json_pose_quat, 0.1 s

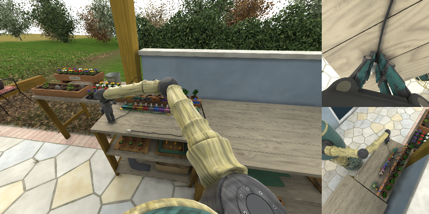R 904 -110 23, 0 0 -100, -100 -6 0, 13. Base. Head -36 35. Camera 122 -52 615, 66 -48 -57, -59 -81 0
{"arm": {"position": [0.904, -0.110, 0.023], "rotation": [0.002, 0.729, -0.684, -0.001], "gripper": 0.013}, "base": [0.000, 0.000, 0.000], "head": [-0.626, 0.611]}

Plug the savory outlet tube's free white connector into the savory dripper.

{"arm": {"position": [0.908, -0.111, 0.030], "gripper": 0.012}}
